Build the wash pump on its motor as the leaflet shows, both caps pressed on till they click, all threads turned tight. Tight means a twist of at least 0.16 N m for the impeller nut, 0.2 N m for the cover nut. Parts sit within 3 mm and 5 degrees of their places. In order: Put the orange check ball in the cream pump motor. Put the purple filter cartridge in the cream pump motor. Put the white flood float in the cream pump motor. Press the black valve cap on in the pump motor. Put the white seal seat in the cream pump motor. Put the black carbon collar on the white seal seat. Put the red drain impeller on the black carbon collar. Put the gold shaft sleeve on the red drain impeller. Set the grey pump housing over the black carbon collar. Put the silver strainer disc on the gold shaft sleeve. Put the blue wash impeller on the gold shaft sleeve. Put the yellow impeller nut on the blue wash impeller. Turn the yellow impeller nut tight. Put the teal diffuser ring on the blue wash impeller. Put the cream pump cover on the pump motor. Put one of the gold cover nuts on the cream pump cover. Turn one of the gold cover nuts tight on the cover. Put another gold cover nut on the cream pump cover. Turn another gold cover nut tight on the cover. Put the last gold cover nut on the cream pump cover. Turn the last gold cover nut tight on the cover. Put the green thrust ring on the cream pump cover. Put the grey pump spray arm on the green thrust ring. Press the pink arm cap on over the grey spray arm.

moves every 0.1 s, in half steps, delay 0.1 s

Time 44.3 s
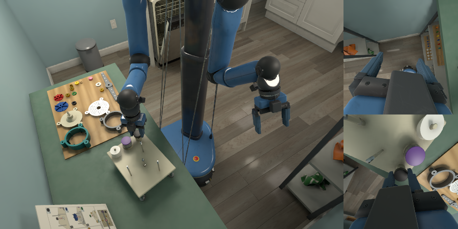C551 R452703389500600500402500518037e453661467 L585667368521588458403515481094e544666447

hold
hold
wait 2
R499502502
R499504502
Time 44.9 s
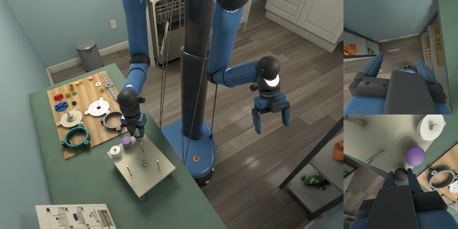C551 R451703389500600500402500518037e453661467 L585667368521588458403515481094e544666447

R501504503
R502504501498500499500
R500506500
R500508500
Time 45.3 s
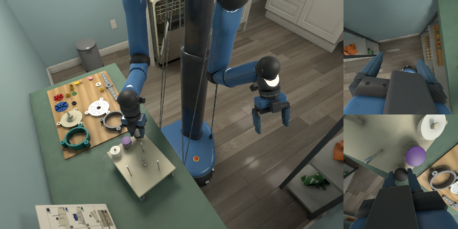C551 R452704389500600499402500518037e453661468 L585667368521588458403515481094e544666447

R500510500
R500510500
R500510500
R500510500
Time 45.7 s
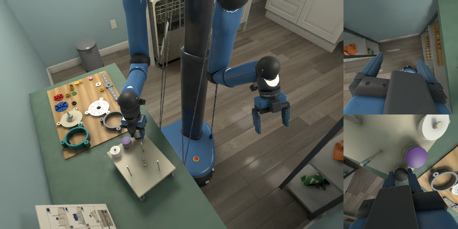C551 R452706389500600499402500518037e453661468 L585667368521588458403515481094e544666447

R500508500
R499512502
R499514502
hold
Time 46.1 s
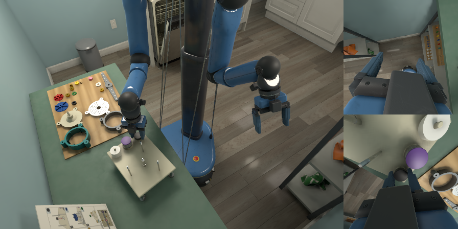C551 R452707389500600499402500518037e453661468 L585667368521588458403515481094e544666447

R499510502
R499504502
R499500502
R501496503
R501494503
hold
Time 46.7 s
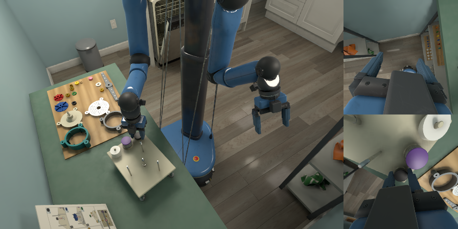C551 R452707389500600499402500518037e453661468 L585667368521588458403515481094e544666447

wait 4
R501498503
hold
hold
hold
R500498500500500500500
hold
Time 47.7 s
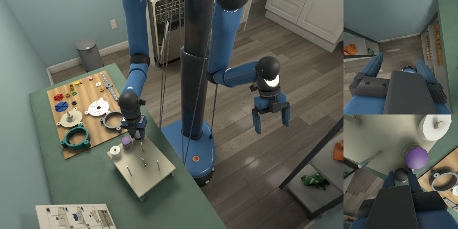C551 R452707389500600499402500518037e453661468 L585667368521588458403515481094e544666447

hold
hold
R500500500
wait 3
R500500500500500500510
R500500500500500500507
hold
hold
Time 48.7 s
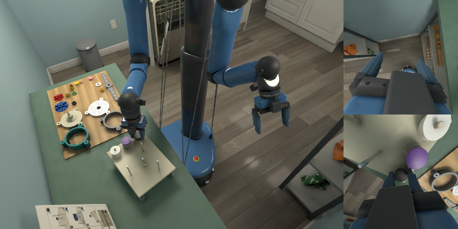C551 R452707389500600499402500518047e453661468 L585667368521588458403515481094e544666447

hold
hold
hold
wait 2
R499480502
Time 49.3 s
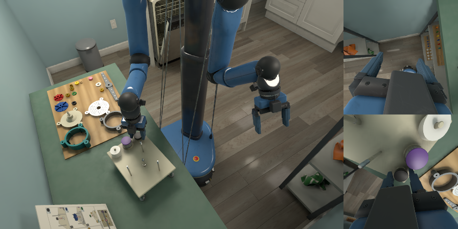C551 R452707389500600499402500518044e453661468 L585667368521588458403515481094e544666447

R498462504
R490460511
R480468524502502501500
R461486541502508501500
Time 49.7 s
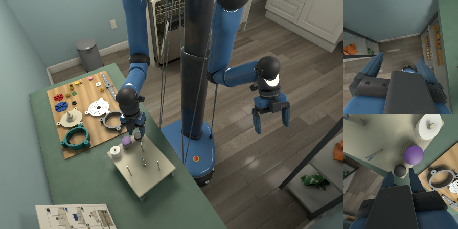C551 R450700391500600499402500518044e453661469 L585667368521588458403515481094e544666447

R443504560500512500500
R430516575500514500500
R422518583500516500500
R423518585500516500500
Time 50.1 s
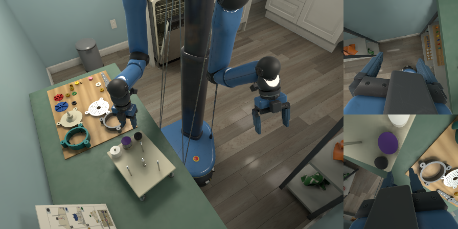C551 R437701404500600499404500527044e451665482 L585667368521588458403515481094e544666447

R424518588502514501500
R426518589502514501500
R427518590502516501500
R428520592501516503500
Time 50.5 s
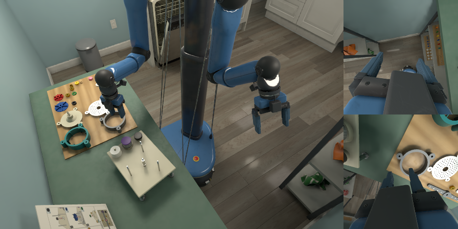C551 R420705424501600499407501538044e453666496 L585667368521588458403515481094e544666447

R430520593501516503500
R432520594502514501500
R433520597502514501500
R435518598501514503500
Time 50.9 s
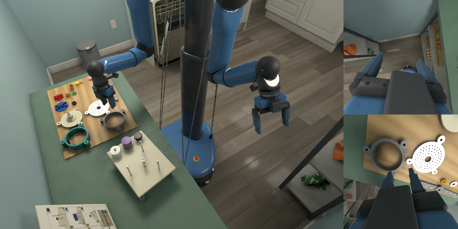C551 R403710448501600499413501550044e459666503 L585667368521588458403515481094e544666447

R438518599501516503500
R440520600502516501500
R441520603502514501500
R443520604501514503500
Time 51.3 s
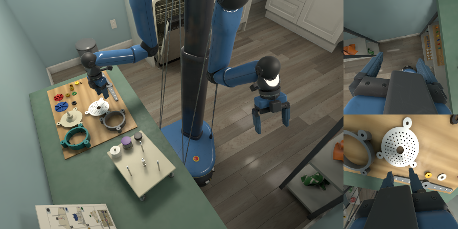C551 R392713467501600499419501558044e462666502 L585667368521588458403515481094e544666447

R446520603501516503500
R449518600504516502500
R452516594504514502500
R460514581502512501500
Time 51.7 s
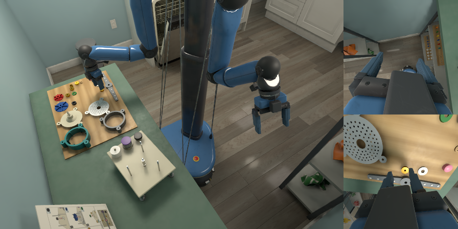C551 R381718489500600499426501567044e459666499 L585667368521588458403515481094e544666447

R469512563502508501500
R478512543502504501500
R486514525502502501500
R493508510502502501500
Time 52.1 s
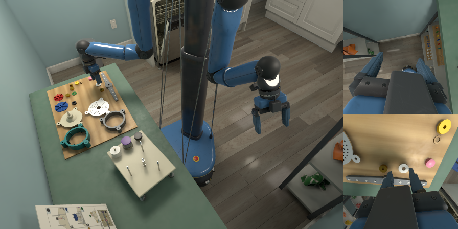C551 R375721501500600499430501571044e455666499 L585667368521588458403515481094e544666447

R499502502
R500500500
hold
hold
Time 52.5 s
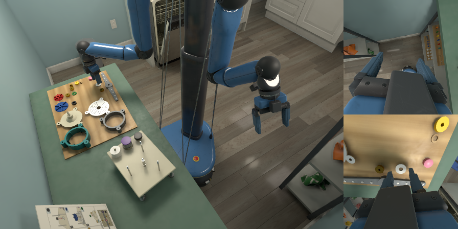C551 R375721502500600500430500572044e455666499 L585667368521588458403515481094e544666447

hold
R498510499
R498522499
R500526500
R500524500
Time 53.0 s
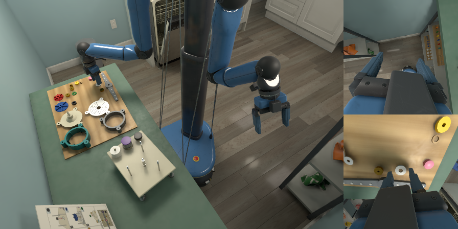C551 R374724502500600500430500572044e454666499 L585667368521588458403515481094e544666447

R500520500
R500516500
R500510500
hold
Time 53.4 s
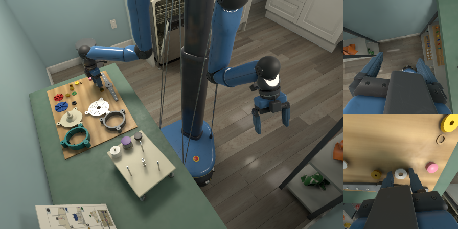C551 R374729502500600500430500572044e454666499 L585667368521588458403515481094e544666447

hold
R500498500500500500480
hold
hold
hold
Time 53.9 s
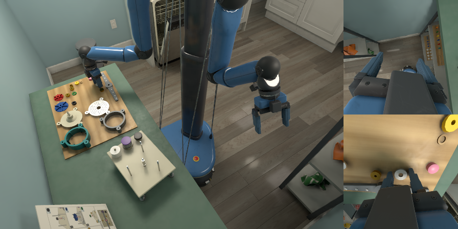C551 R374729502500600500430500572031e454666499 L585667368521588458403515481094e544666447

hold
hold
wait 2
R503484495500500500490
R508468484
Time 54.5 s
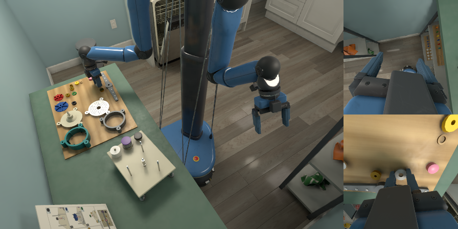C551 R374728501500600500430500572031e455666499 L585667368521588458403515481094e544666447

R519464454
R531468424
R541472402500502500500
R547474390
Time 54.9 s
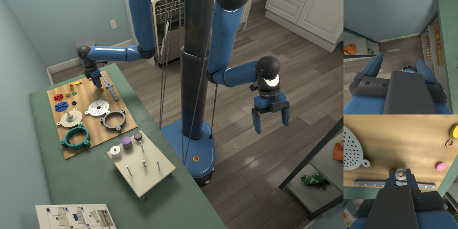C551 R381720486499600501431499572031e460666500 L585667368522588458403515481094e544666447

R551474387
R552474388
R554476388497502496500
R555476391
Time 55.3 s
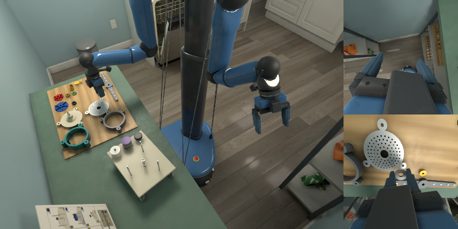C551 R392715462499600501431499573031e460666502 L585667368521588458403515481094e544666447

R558474390498502499500
R558474390
R558474390498502499500
R560474391
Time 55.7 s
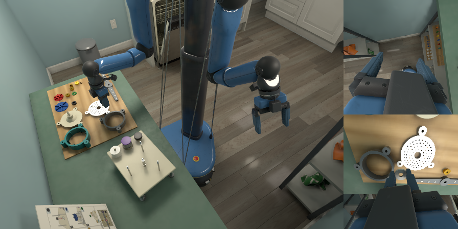C551 R404709438499600501432499573031e454666498 L585667368522588458403515481094e544666447

R561474392499502497500
R561474392
R563474393498502499500
R565472394
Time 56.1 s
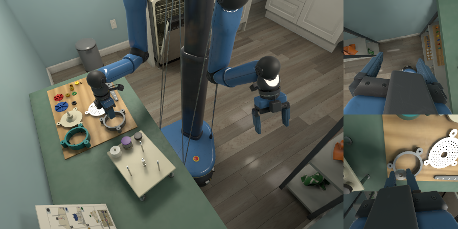C551 R418703414499600500433499574031e448665485 L585667368522588458403515481094e544666447

R567472394498502499500
R569474395
R572476397498502499500
R572478397
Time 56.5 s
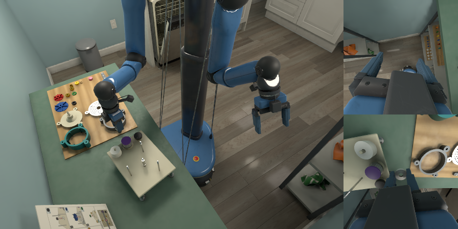C551 R433698391499600500434499575031e448661467 L585667368522588458403515481094e544666447

R574478398498502499500
R573478400
R572480403498502499500
R570482407
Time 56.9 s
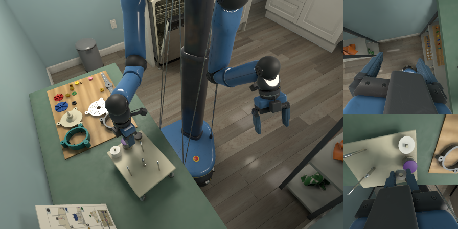C551 R449694370499600500435499576031e452651448 L585667368522588458403515481094e544666447

R560486422498502499500
R548492439
R533500458
R519506478
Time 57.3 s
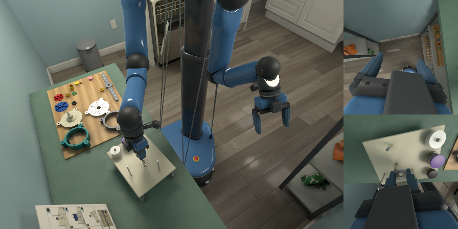C551 R461693355499600500436500577031e457641436 L585667368521588458403515481094e544666447

R509506491
hold
hold
hold
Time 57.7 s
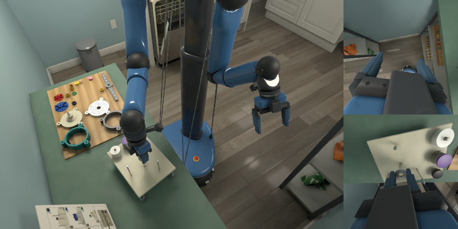C551 R461693354500600499436500577031e457640435 L585667368521588458403515481094e544666447

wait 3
R499502502
R497506501
R498508499503500499500
R498510499
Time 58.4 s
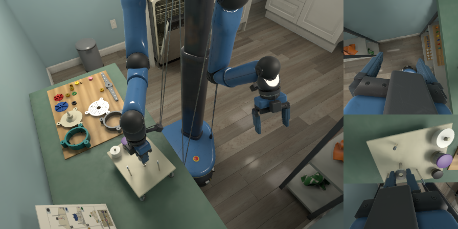C551 R461694355500600500436500577031e457640434 L585667368521588458403515481094e544666447

R500510500500500500500
R500510500
R500510500
R500510500
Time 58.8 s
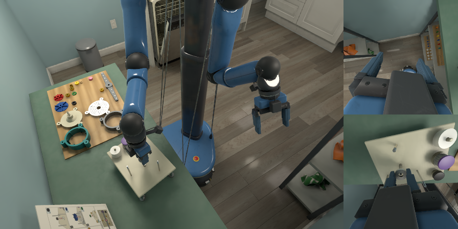C551 R461696354500600500436500577031e457640434 L585667368521588458403515481094e544666447

R502510501
R500510500
R500510500
R499510502
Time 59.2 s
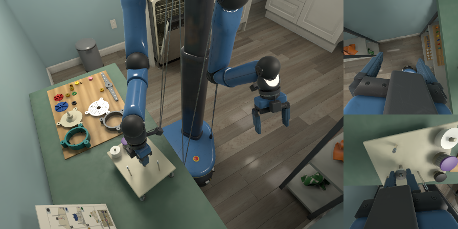C551 R461699354500600500436500577031e457640434 L585667368521588458403515481094e544666447

R500510500
R500510500
R500510500
R499510502
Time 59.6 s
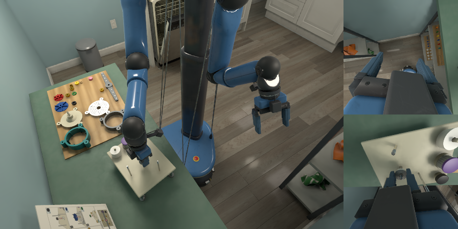C551 R461702354500600500436500577031e457640434 L585667368521588458403515481094e544666447

R499510502
R500510500
R500510500
R500510500
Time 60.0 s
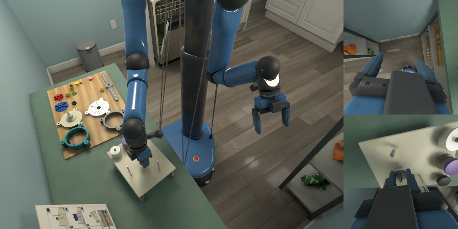C551 R461704354500600500436500577031e457640434 L585667368521588458403515481094e544666447

R502510501
R502510501
R500510500
R500510500
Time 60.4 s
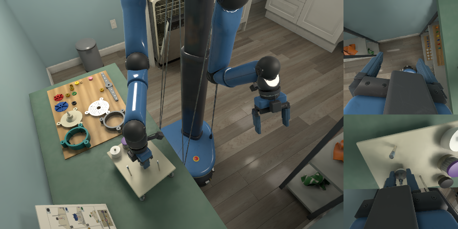C551 R461706354500600500436500577031e457639434 L585667368521588458403515481094e544666447

R500510500
R500510500
R500510500
R500510500
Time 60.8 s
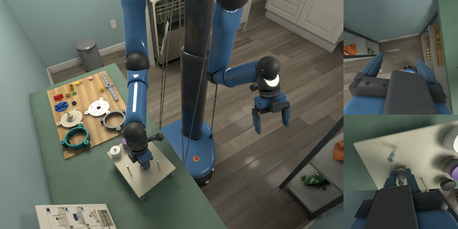C551 R461709354500600500436500577031e457639433 L585667368521588458403515481094e544666447

R500508500
R500508500
R500508500
hold
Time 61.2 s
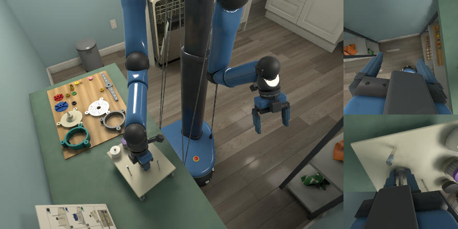C551 R461711354500600500436500577031e457638433 L585667368521588458403515481094e544666447

hold
R499500502500500500510
R499500502500500500509
hold
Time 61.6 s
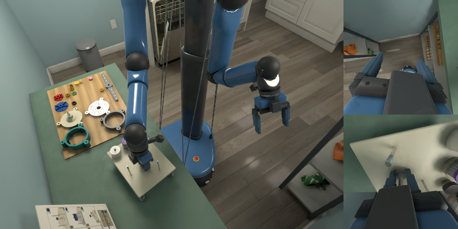C551 R461711354500600500436500577033e457639433 L585667368521588458403515481094e544666447

hold
hold
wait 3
R500482500
R500464500
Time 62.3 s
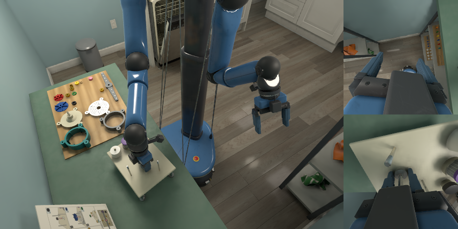C551 R461711355500600500436500577040e457639434 L585667368521588458403515481094e544666447

R500454500
R499450502
R498446504
R490448511
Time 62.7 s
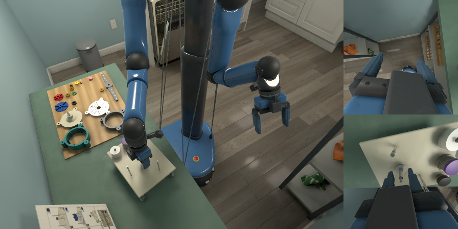C551 R461698355500600500436500577040e457640435 L585667368521588458403515481094e544666447

R465460532
R439476555
R421498576500498500500
R412514585
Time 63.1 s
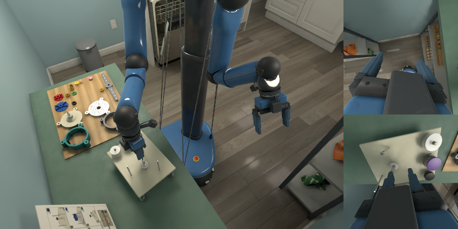C551 R452692363500600499436500576040e452649445 L585667368521588458403515481094e544666447

R408520588502498501500
R408520588
R411522587
R411524587502498501500
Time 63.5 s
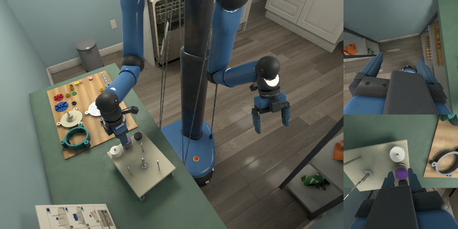C551 R430697385500600499434500575040e446658461 L585667368521588458403515481094e544666447

R408524588
R408524588500498500497
R409526586500498500497
R409526586
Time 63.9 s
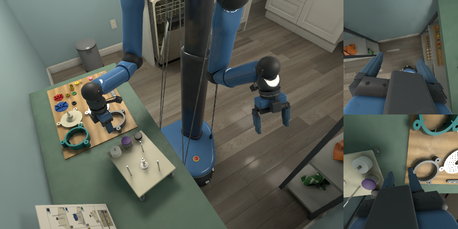C551 R412701401500600499433501574040e443662474 L585667368521588458403515481094e544666447

R411526587
R412526585502498501500
R412524585
R409524586501498503500
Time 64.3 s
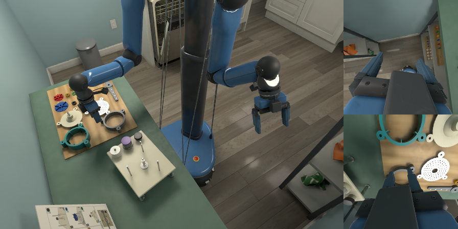C551 R393707420501600500432501574037e441664483 L585667368521588458403515481094e544666447

R409526586
R409526586502498501500
R408524588
R409524586502498501500
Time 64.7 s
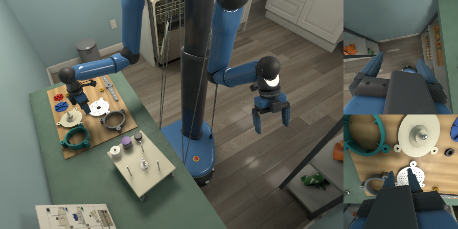C551 R373712439501600500431501573037e436664486 L585667368521588458403515481094e544666447

R411524582
R417524578501498503500
R429520568
R443516555
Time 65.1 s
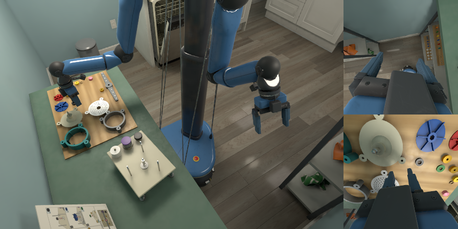C551 R355718457501600500430501572037e427662488 L585667368521588458403515481094e544666447

R462514535
R478514519
R491510509
hold
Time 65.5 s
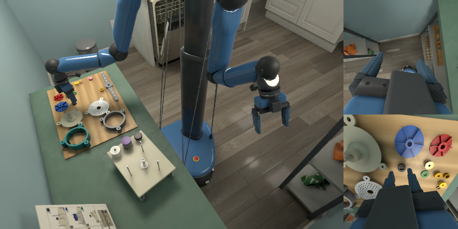C551 R348721464500600500430500572037e423661489 L585667368521588458403515481094e544666447

hold
hold
hold
R499510497
R497522496
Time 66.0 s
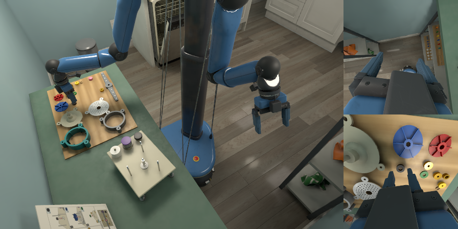C551 R348721464500600500430500572037e423661488 L585667368521588458403515481094e544666447

R499526497
R499524497
R498520499
R500518500
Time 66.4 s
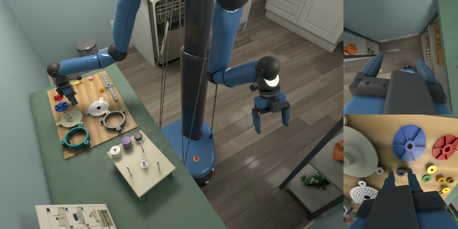C551 R347727463500600500430500572037e423660488 L585667368521588458403515481094e544666447

hold
R500502500
hold
R500500500500500500480
hold
